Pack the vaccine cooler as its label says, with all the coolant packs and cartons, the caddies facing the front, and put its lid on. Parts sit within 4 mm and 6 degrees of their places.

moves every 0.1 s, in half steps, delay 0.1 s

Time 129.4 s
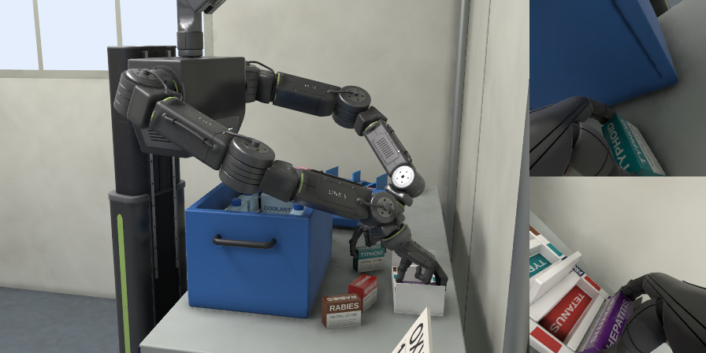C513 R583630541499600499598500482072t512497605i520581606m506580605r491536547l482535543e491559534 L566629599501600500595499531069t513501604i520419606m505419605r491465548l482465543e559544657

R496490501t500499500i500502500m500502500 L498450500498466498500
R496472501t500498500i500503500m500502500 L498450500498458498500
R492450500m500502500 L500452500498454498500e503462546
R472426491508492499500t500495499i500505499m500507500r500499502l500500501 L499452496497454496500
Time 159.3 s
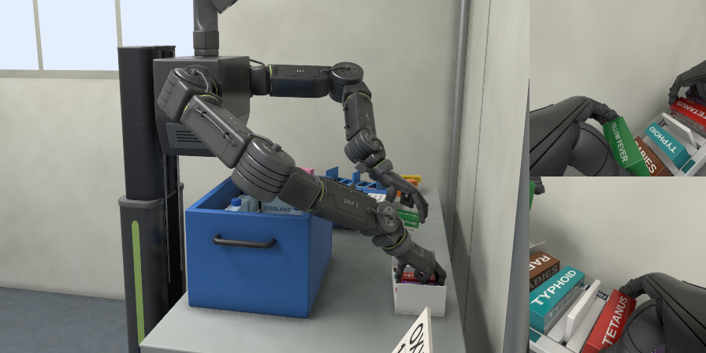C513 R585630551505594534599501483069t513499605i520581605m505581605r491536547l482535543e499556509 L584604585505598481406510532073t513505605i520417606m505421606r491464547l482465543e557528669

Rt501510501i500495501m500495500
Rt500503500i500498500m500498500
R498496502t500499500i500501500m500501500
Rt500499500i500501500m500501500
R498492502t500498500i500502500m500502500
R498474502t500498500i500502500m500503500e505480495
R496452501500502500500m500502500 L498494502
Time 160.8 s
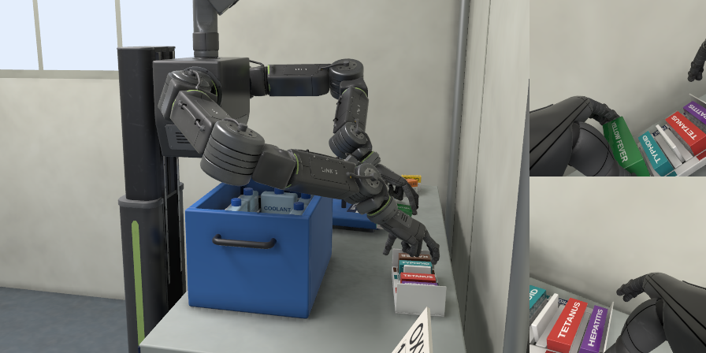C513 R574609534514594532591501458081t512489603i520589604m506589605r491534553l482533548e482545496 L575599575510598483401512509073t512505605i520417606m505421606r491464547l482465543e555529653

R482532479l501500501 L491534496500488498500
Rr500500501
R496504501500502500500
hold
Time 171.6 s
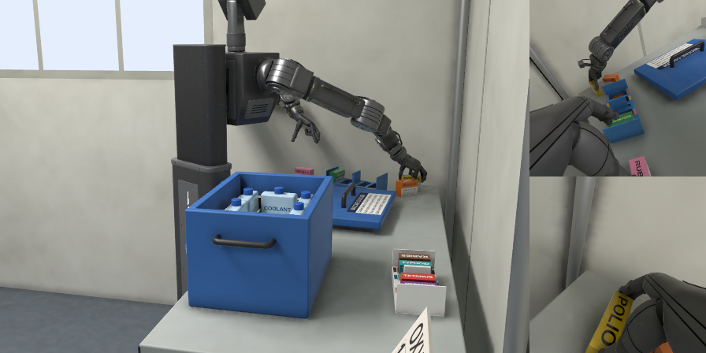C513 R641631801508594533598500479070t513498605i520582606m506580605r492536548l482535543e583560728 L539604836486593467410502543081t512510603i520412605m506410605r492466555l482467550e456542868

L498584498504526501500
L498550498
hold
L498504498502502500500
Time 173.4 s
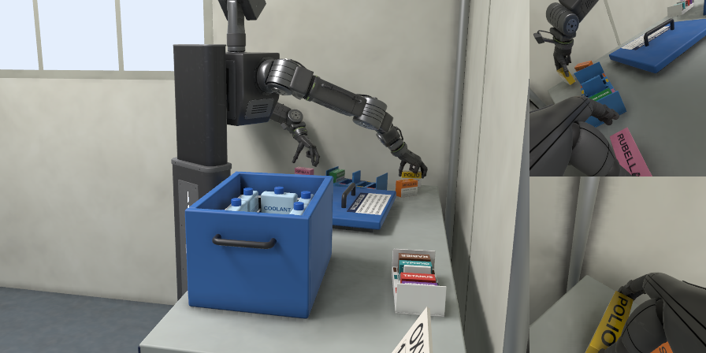C513 R641625801505594533599500483071t513498605i520582606m506580605r492536548l482535543e585557725 L539623836480594471417500556081t512510603i520412605m506410605r492466555l482467550e462552864

R468422502491454504500 L498540498t500492502i500505501m500505500r500500498l500500498
R454430505491454504500 L498524500t500496501r500501500l501500500
R444438506491454504500e511460470 L498512498t500495500i500504500m500505500l500500501
R434450506491454504500e509462474 Lt500501500i500498500m500505500l500500501
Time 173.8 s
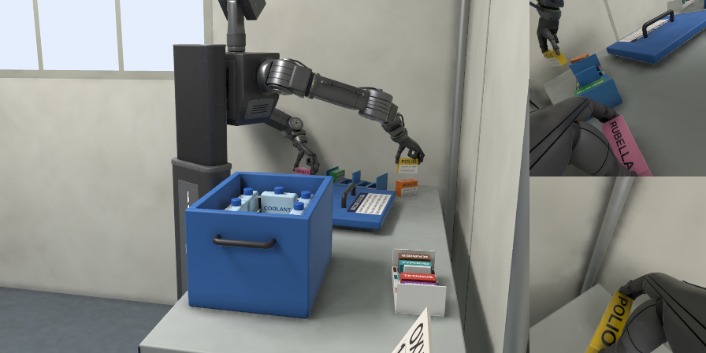C513 R634611801495596527599502512071t513498605i520582606m506580605r492536547l482535543e589548716 L539631836480594471417500556077t513505605i520416606m505415605r492466554l482467549e464557862

R428458507490454502500e506470477 Lm500505500r500500501
R422470508490454502500e502482479 Lm500505500
R418476509490454500500e501488484 Lt500494501i499505501m499500500
R416482508490454500500e502488489 Lt500488502i499508502m500501500r500499498l500500498
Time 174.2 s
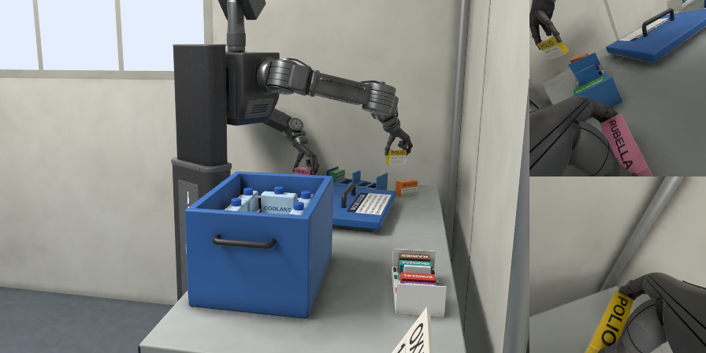C513 R624605802488597520594504535071t513498605i520582606m506580605r492536547l482535543e589544713 L539631836481594472417500556080t513508604i521413605m505418605r492467555l482467550e464557862

R414488508490454500500e503486493 Lt500483502i499509502m500504500r500500497l501500498
R414494508492454500500 Lt500485502m500505500
R414500510492454500500 Lt500487502m500505500r500500498l501499498
R416510510491456498500 Lr500500498
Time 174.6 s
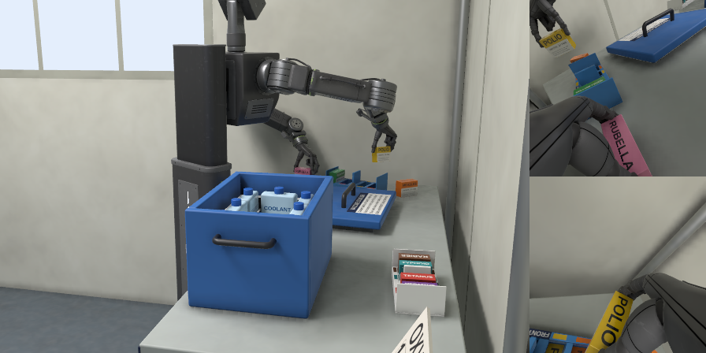C513 R609602803485598510581506559071t513498605i520582606m506580605r492536547l482535543e590542710 L539631836481594471417500556074t513504605i520415606m505420605r492466553l482467548e464557862

R424520508491458498500 Lr500500498l500500498
R444528506493464497500
R464532505493472497500 Lm500503500r500500498l500500498
R482524501496482499500
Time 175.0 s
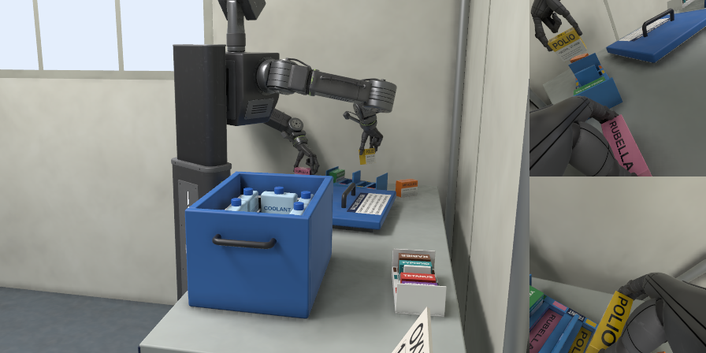C513 R596606804486599501562508578071t513498605i520582606m506580605r492536547l482535543e589543712 L539631836481594471417500556074t513504605i520415606m505420605r492466551l482467546e464557862

hold
Lr500499498l500499498
hold
hold
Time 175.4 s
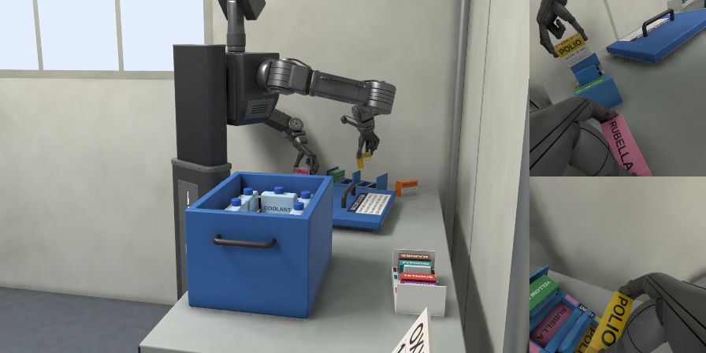C513 R594609804486599499557509582071t513498605i520582606m506580605r492536547l482535543e589544712 L539631836481594472417500556074t513504605i520415606m505420605r492466548l482466544e464557862

R498520502 L498482500502498500500
R498544502502498502500 L498462500502492500500i500506501r500499499l500499499e490470514
R500562498 L500444500504482499500e480454522
R499566492 L500438498506470499500e472446526
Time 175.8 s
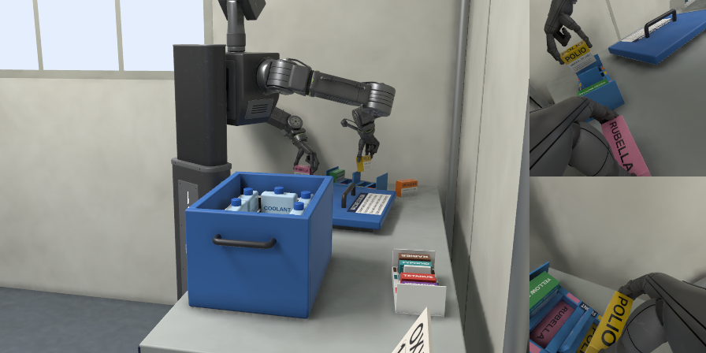C513 R595613805485599499556509582071t513498605i520582606m506580605r492536547l482535543e589545713 L539627836481594472416499554074t512504605i520416606m505420605r492465548l482465543e463555863

R498556490 L502436498508462499500e474438525
R499542494 L506436499508458499500e482432522
R498524498 L510436498506458501500e497424517
R498514500 L516438497506458501500e506424511
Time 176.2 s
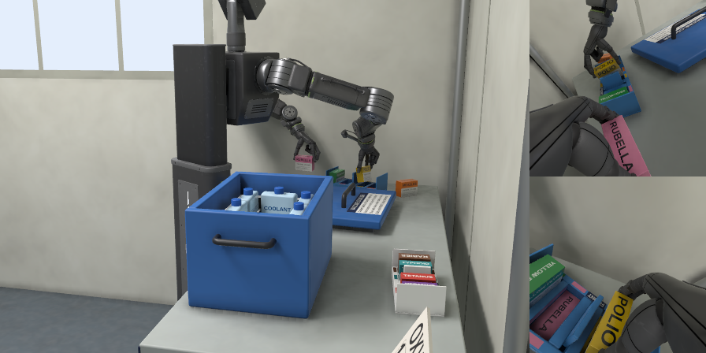C513 R595623804485599499556509582071t513498605i520582606m506580605r492536547l482535543e588550714 L541615836489596473405498531074t512504605i521416606m505420605r492465547l482465543e458541868

R497506505 L522440496506458501500e515418505
R497502507t501510501i499498500m499493500r500501499 L526442495506458501500
R498504509 L532448496507458503500
R497506507t501510501i499496500m499492500 L540454495507458503500t502487502i499506501r499499499
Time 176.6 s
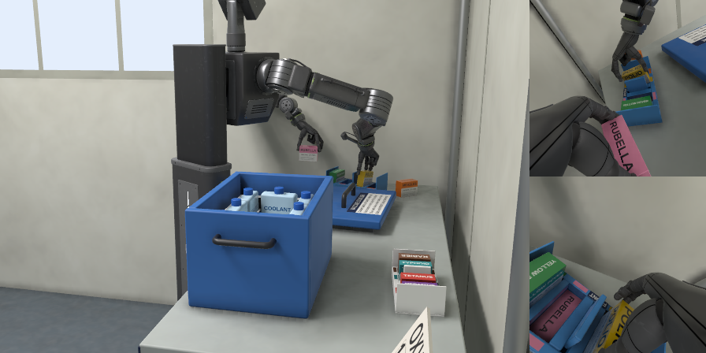C513 R594624805485599499556509582069t513499605i520579606m505580605r492536547l482535542e588551715 L545606836495597475400496506074t512504605i521416606m505420605r492465547l482465543e462527868

R500510502504502501500 L546462495507456503500
R501512496509502504500 L552468494507456503500
R504516489516502509500t499511501m501491500 L556476496507456503500
R507518482523500516500 L558482495505456503500e557502477
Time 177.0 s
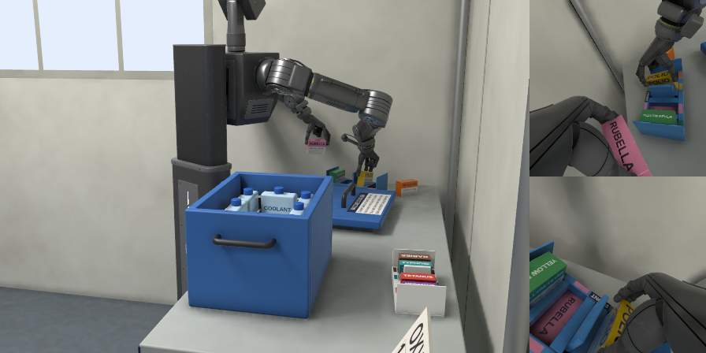C513 R595626805483599502557508582067t514499605i519577606m504581605r492537547l482535542e587552715 L553601836498597478402494483074t513505605i520416606m505421605r491464547l482465542e466524867

R508518480528502519500 L560490495505456505500e564504472
R510516478528502519500 L560498495505458505500e567506467
R507510484521502512500 L554512496507458505500
Ri500499500m500489499 L544522496507460505500
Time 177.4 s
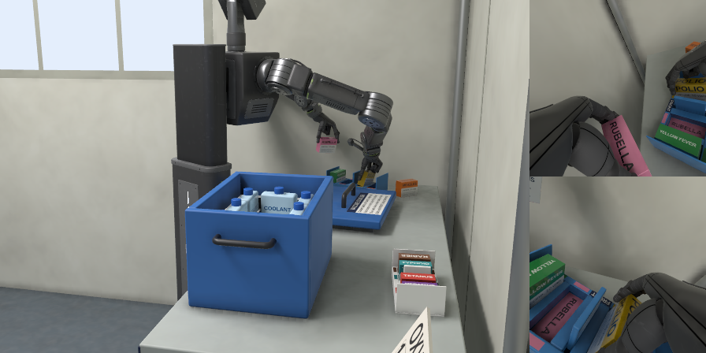C513 R596629803473595517556501583068t513499605i520577606m505581606r492537547l482535542e586553710 L564599835500598480409492458074t513505605i520416606m505421605r491464547l482465542e477524863

L528528499505466503500
L514530499503474504500
hold
L500510500
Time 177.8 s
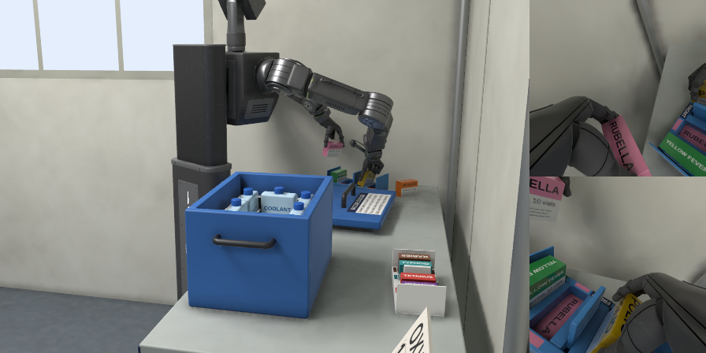C513 R596629802471594520556500583068t514498605i521577606m505581605r492536547l482535542e586553708 L569604835501599483420490441074t513505605i520416606m505421605r491464547l482465542e485528858

L498500498502498500500
L498500498
hold
Rt499508501i498499500m500492500
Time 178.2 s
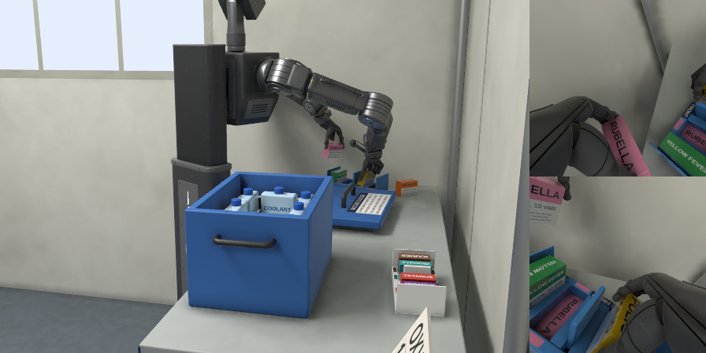C513 R596629802471594520556500583068t514498605i521577606m505581605r492536547l482535542e586553708 L569605835501599484421491440074t513505605i520416606m505421605r491464547l482465542e486529857

R498500498t500503500i499500500m500497500 L498498500
R498496500t500499500i500501500m500501500
R498494500t500499500i500502500m500501500
R498490500t500498500i500502500m500502500
R496476501t500498500i500503500m500502500
R498456498
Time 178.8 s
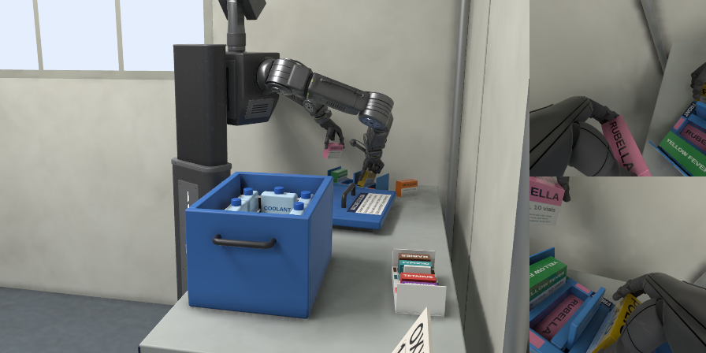C513 R597628802471594520557500582072t514496605i522578606m505583605r492537547l482535542e586553708 L569605835501599484421491440074t513505605i520416606m505421605r491464547l482465542e486529857

R507436493499508496500t500495499i499506500m500506500r500499501l500499501
R521424484495514493500i498506499r500498505l500498504
R543434472490524488500t499496499i498507499r500499504l500499503
R562450460487530484500i499505499r500498504l501499505e505470481 L499496496500498500500
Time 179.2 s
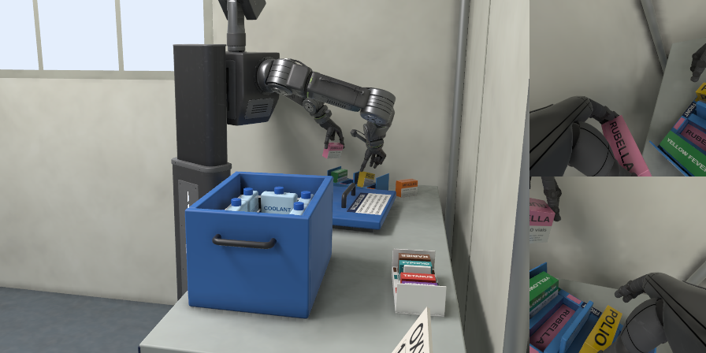C513 R600617800476595519563500578081t513491604i520586605m505589606r492535550l482534545e587548703 L569605835501599484421491440074t513505605i520416606m505421605r491464547l482465542e486529857

R577470453485534483500r500499505e503476485 L509490482500494500500
R584484448483536483500l501499503e502484491 L522482463500488498500
R586494447481536485500 L539482438500480498500
R586500447481536485500l500500502 L552488417500474498500i500505501m499503500e569508436
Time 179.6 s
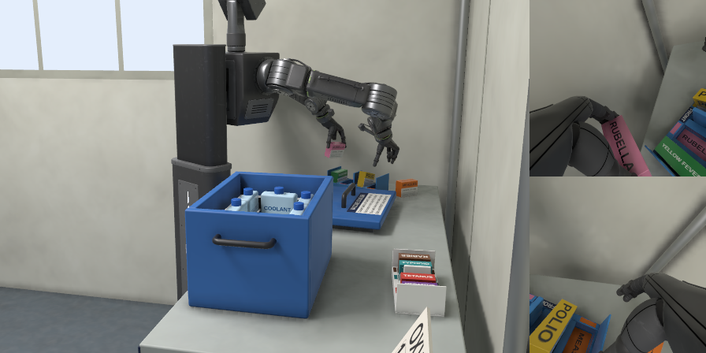C513 R613613792488598515576500565081t513490603i520589604m505589606r492534555l482533549e587545700 L572603832502599484423491436074t513505605i520416606m505421605r491464547l482465542e488529856

R582508450481534487500l500500501 L558504406500470500500e584518415
R577518455481534487500 L556514408500470498500e575534413
R559528467482528491500 L541528427500474498500e553556427
R537530479486522492500 L526532452500480498500e531562447
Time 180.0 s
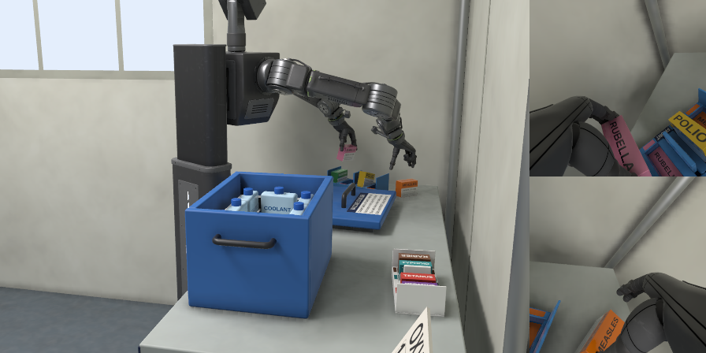C513 R628615784497600505588500548081t513490603i520589604m505590606r492534555l482533550e588545701 L582604816505599484435491424074t513505605i520416606m505421605r491464547l482465542e501532843

R517522491491512496500 L510526478e513548471
L502514491e507526484
R498502498
hold
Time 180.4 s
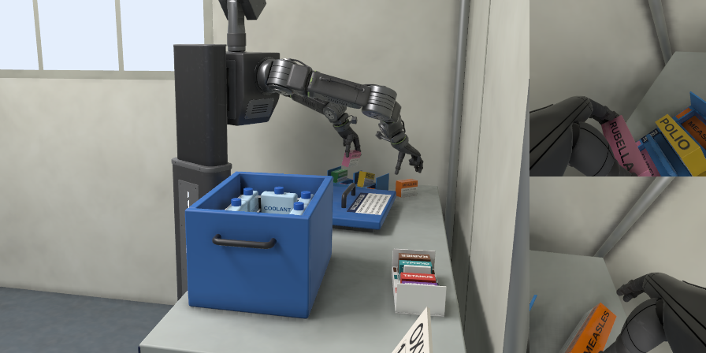C513 R632619782500600500591500542081t513490603i520589604m505590606r492534555l482533550e588547705 L585609812506599484441491420074t513505605i520416606m504421605r491464547l482465542e505540837

hold
R498512500500500498500 L498520502500502498500e497524496
R496528501 L498542502500504498500e493548493
R496542499 L494562503e486572490
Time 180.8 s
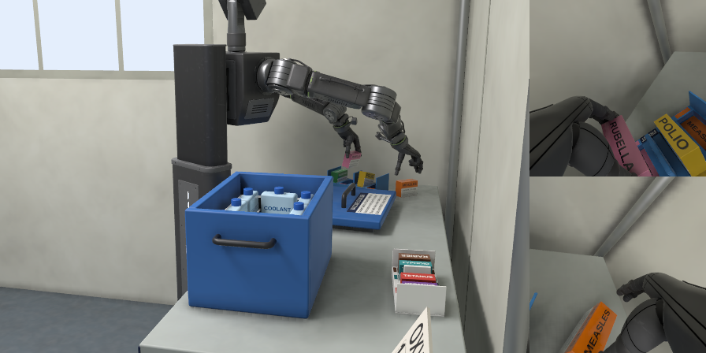C513 R632621782500600500591500542081t513490603i520589604m505590606r492534555l482533550e588548705 L585612812507598484440491421074t513505605i520416606m504421605r491464547l482465542e504543836

R496546499t500502501i500497501m500497500 L490566502e482578489
R496544499t500504501i500495501m500498500 L488556500e484566489
R498536498t500508502i500493502m500496500r500500498l500500498 L492540500e490548488
R498522500t500504501i500495500m500497500r499500500l500500501 L496524499e495532487
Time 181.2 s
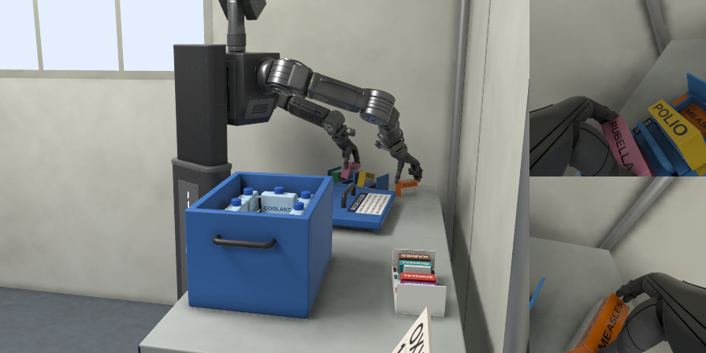C513 R632629782500600500591500542080t513493604i520584606m505587605r492534555l482533550e587551707 L584622812507598484439491421074t513505605i520416606m504421605r491464547l482465542e502554835

Rt500503500i500496500m500496500r500500501l500500501 L500514500e496524489
Rt500498500i500501500m500496500l500500501 L504506499e498520488
Rm500496500 L506504501t500486502m501503500e501520486
Rm500496500 L506504501e501516486
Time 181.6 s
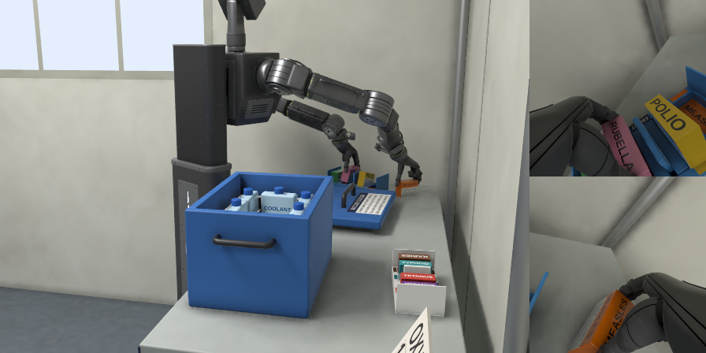C513 R632630782500600500591500542079t512492604i520584605m505583605r492534556l482533550e587552708 L585624812507598484439491421074t513505605i520416606m504421605r491464547l482465542e501557833

Rm500495500 L504506501e500516488
Rt500502500m500499500 L498510500499500496500e493520493
Rt500507502i500497501m500499500r500500499l500500499 L494512501498500490500e486526501
Rt500512503i499494501m500497500r500500497l501500498 L488516502497498482500
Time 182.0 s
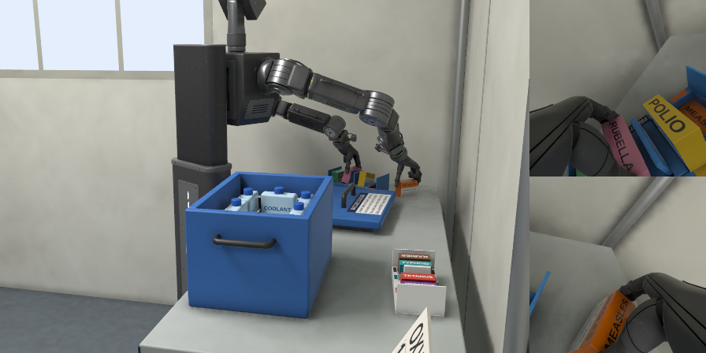C513 R632631781500600500591500542077t513493604i520585606m505581605r492534556l482533550e587552708 L586626812509598483439492421074t512504605i521416606m505421605r491464547l482465542e500562832

Rt500512502m500495500 L483516505493498475500
Rt500512502i499494501m500493500l501500498 L478518504491498471500
Ri500495501r500500498l500500498 L476516504491500471500
Rm500492500r500500498 L482510501494500479500t502486502i499504501
